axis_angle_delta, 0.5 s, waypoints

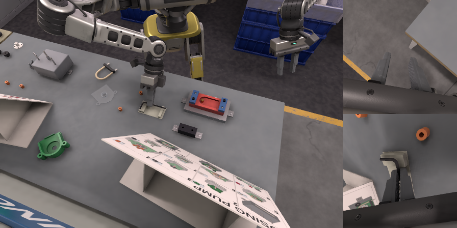R 401 -161 23, 47 -22 -86, -76 39 -52, 4. L 396 345 101, 40 15 -90, 0 -99 -16, 34. Base. Camera 838 -137 673, -50 6 -86, 16 99 -2

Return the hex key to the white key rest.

right position: 0.0 0.0 -0.4; rotation: -0.67 0.58 -0.47 0.3; gripper: 1.4
left position: 0.0 0.0 0.0
base: 0.0 0.0 0.0
